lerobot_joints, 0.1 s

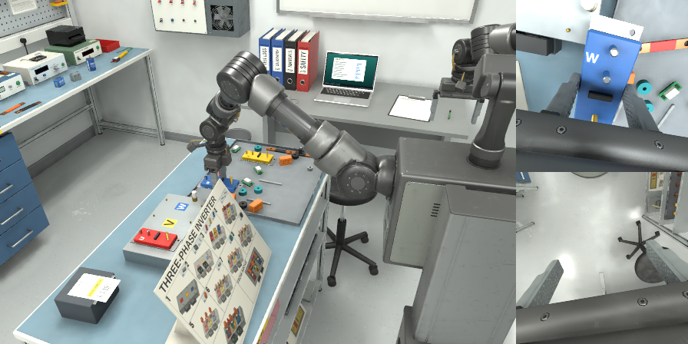R joints 154 -7 -134 95 -28 59 -160, 457 -3 348, 0 0 -100, 0 100 0, 110. L joints -9 128 -48 98 -28 31 8, 266 719 127, 0 0 -100, 100 -7 0, 56. Torso joints 716. Base. Camera -814 268 928, 80 23 -55, 26 -97 -3
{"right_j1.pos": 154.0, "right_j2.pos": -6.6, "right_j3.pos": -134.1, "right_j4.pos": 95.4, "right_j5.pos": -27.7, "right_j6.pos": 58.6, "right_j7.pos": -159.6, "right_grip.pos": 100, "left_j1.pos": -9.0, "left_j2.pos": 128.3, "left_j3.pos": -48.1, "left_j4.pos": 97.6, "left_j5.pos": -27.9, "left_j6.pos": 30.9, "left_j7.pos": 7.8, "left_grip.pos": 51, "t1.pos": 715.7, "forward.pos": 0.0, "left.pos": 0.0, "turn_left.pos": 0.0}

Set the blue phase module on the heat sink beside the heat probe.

{"right_j1.pos": 154.1, "right_j2.pos": -6.6, "right_j3.pos": -134.1, "right_j4.pos": 95.5, "right_j5.pos": -27.7, "right_j6.pos": 58.6, "right_j7.pos": -159.6, "right_grip.pos": 100, "left_j1.pos": -7.6, "left_j2.pos": 125.4, "left_j3.pos": -55.1, "left_j4.pos": 86.9, "left_j5.pos": -26.4, "left_j6.pos": 37.7, "left_j7.pos": 1.0, "left_grip.pos": 42, "t1.pos": 715.8, "forward.pos": -0.2, "left.pos": 0.0, "turn_left.pos": 0.0}
